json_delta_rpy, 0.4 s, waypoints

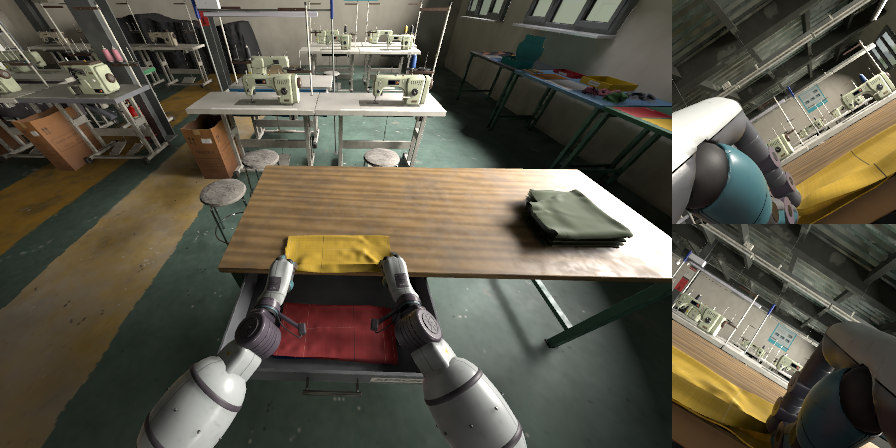R 623 -164 832, 72 4 -70, 70 3 72, 0, tips 19 48 153, 30 58 154, 4 60 154. L 612 150 834, 72 -5 -69, -69 3 -72, 0, tips 20 -48 153, 30 -60 154, 4 -58 153. Base. Head 0 45. Camera 183 0 1472, 71 0 -71, 0 -100 0

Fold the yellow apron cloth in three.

{"right": {"position": {"x": -28.7, "y": 2.5, "z": -1.5}, "rotation": {"roll": 0.0, "pitch": -0.1, "yaw": -0.3}, "thumb": {"thumb_x": 6.8, "thumb_y": 38.1, "thumb_z": -17.9}, "index": {"index_x": -2.0, "index_y": -22.7, "index_z": -11.6}, "middle": {"middle_x": 2.9, "middle_y": -10.1, "middle_z": -5.6}}, "left": {"position": {"x": -24.6, "y": 1.7, "z": -0.7}, "rotation": {"roll": 0.1, "pitch": -0.1, "yaw": -0.9}, "thumb": {"thumb_x": 6.4, "thumb_y": -37.6, "thumb_z": -18.1}, "index": {"index_x": -1.4, "index_y": 23.7, "index_z": -11.9}, "middle": {"middle_x": 2.6, "middle_y": 9.4, "middle_z": -5.5}}, "base": {"forward": 0.7, "left": 0.5, "turn_left": 0.0}}
